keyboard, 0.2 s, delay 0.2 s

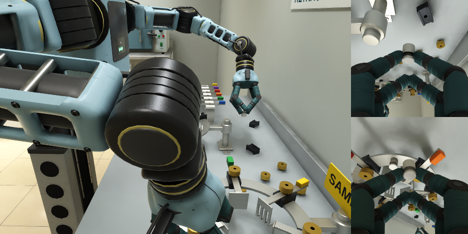R 28 275 256, 19 92 35, -89 1 46, 8, tips 19 -12 129, 19 13 130, -19 5 128, -19 -5 128. L 235 298 772, -4 83 -55, 100 -1 -7, 9, tips 18 11 130, 19 -14 131, -19 -5 128, -19 5 128. Base. Camera 452, 0 39 92, 100 0 0

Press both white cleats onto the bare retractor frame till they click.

R> a3 r4 w51 q14 x8 L> a50 w20 e19 x9
